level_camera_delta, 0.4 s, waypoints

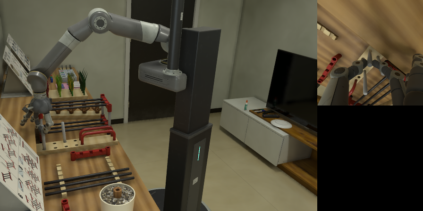R -547 705 1377, 0 100 1, -86 0 51, 10, tips 0 -19 176, 30 118 163, 0 15 178, -30 117 163. Base. Camera 846, 2 36 93, 100 -6 0

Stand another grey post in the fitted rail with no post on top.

R504418509500500500490t500511496i500488508m500483493r500488508 B500500500
